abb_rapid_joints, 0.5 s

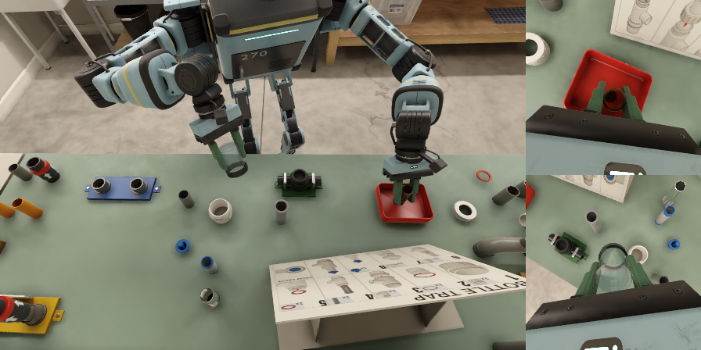R joints 127 49 -76 111 -101 85 -146, 570 -204 187, 46 15 -88, 45 -89 9, 48. L joints 102 32 -62 77 -129 75 34, 723 228 43, 53 -5 -85, -9 -100 0, 29. Torso joints 325. Base. Camera 979 -193 738, -53 8 -85, 23 97 -5
T_ROB_R: MoveAbsJ [127.0,49.1,-75.5,110.9,-100.8,85.0,-146.4], vmax, fine, tool0;
T_ROB_R: g_MoveTo 48.2;
T_ROB_L: MoveAbsJ [101.8,31.9,-61.6,77.4,-129.1,75.2,33.8], vmax, fine, tool0;
T_ROB_L: g_MoveTo 28.6;
Set_torso [324.5];
Set_base [0.0,0.0,0.0];

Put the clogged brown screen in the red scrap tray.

T_ROB_R: g_MoveTo 36.9;
T_ROB_L: MoveAbsJ [101.6,31.9,-61.7,77.3,-129.2,74.9,33.9], vmax, fine, tool0;
T_ROB_L: g_MoveTo 49.6;
Set_base [0.1,-0.2,0.0];
